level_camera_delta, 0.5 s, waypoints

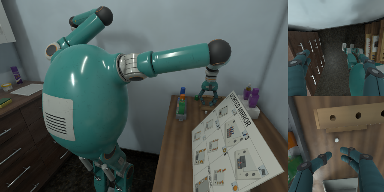R 379 472 832, 2 100 -2, 96 -3 -28, 21, tips 0 -19 144, 12 18 146, -12 20 146. L -450 240 1116, 0 100 0, 90 0 -43, 126, tips 0 75 145, 12 -74 147, -12 -74 147. Base. Camera 559, -1 45 90, 100 3 0

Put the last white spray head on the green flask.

R510544520500500499504t500498501i500501501m500502500 L500499500500500501500 B500500500
